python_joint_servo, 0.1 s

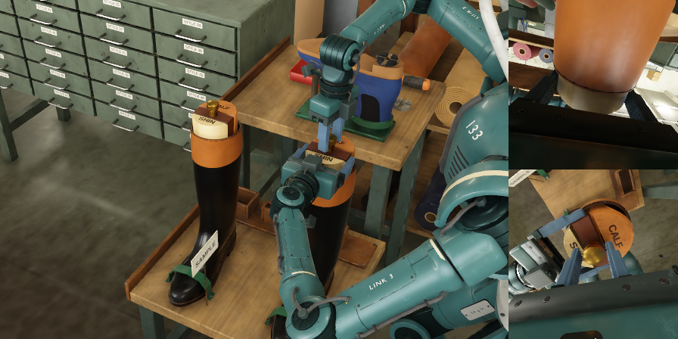R joints 109 33 -103 111 -76 82 -88, 404 -94 979, 0 1 -100, -29 -96 -1, 39. L joints 50 31 -72 99 136 -32 99, 405 -92 938, -7 -99 -9, 100 -7 0, 93. Torso joints 362. Base. Camera 100 1016 1801, 31 -72 -62, -92 -40 1
right.servo_j([1.902, 0.568, -1.793, 1.930, -1.324, 1.428, -1.534])
right.gripper.move(0.039)
left.servo_j([0.873, 0.545, -1.256, 1.732, 2.368, -0.557, 1.735])
left.gripper.move(0.093)
torso.move(0.362)
base.move(0.000, 0.000, 0.000)

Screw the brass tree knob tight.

right.servo_j([1.862, 0.573, -1.749, 1.928, -1.347, 1.463, -1.993])
left.servo_j([0.872, 0.544, -1.255, 1.731, 2.368, -0.558, 1.734])
left.gripper.move(0.083)
